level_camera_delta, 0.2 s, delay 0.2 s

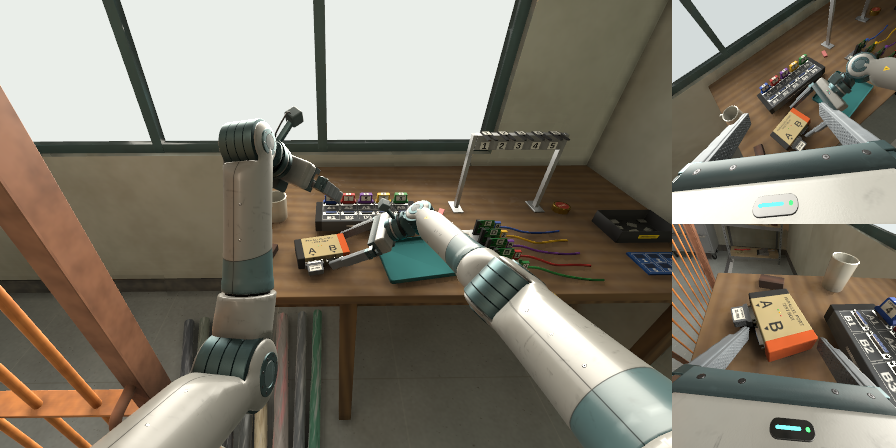R 13 626 728, -80 56 19, 24 0 97, 128. L -56 374 658, 32 67 68, 85 11 -51, 128. Camera 654, 0 59 81, 100 0 0

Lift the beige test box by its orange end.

R501505477502499508500 L500500500500500500500
